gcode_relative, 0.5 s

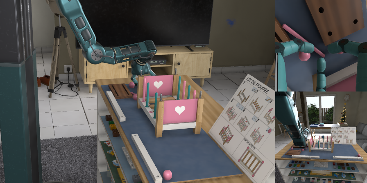R 436 253 63, 20 17 -97, 82 -57 7, 30, tips 0 -24 137, 20 12 136, -20 12 136. Base. Camera 466 -1671 795, -3 93 -36, 100 5 4

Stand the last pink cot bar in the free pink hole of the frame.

G91 G1 X2.5 Y-18.3 Z-5.1 A-4.8 B9.8 C-30.9 S30.8
